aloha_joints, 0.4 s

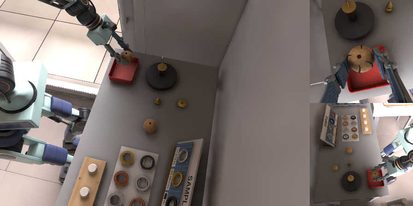R joints -17 11 23 131 -62 35 -73, 445 168 118, 52 -16 -84, -29 -96 0, 52. Torso joints 331. Camera 512 -493 952, 5 46 -89, 100 -6 2
[-0.288, 0.189, 0.405, 2.289, -1.086, 0.616, -1.280, 0.37, 0.331]

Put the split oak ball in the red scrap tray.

[-0.341, 0.231, 0.410, 2.331, -1.150, 0.626, -1.132, 0.33, 0.331]
